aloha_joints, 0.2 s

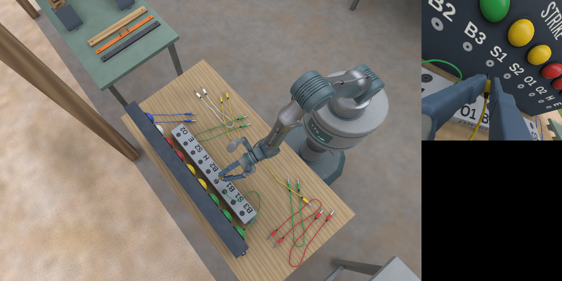R joints 8 48 120 6 -58 152, 704 -112 162, 92 -21 -33, -6 -91 42, 12. Torso joints 232. Base. Camera 836 157 1382, -15 -33 -93, -78 61 -9
[0.131, 0.833, 2.090, 0.107, -1.020, 2.656, 0.13, 0.232, 0.000, 0.000, 0.000]

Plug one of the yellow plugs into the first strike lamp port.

[0.131, 0.899, 1.985, 0.112, -1.021, 2.650, 0.00, 0.232, 0.000, 0.000, 0.000]
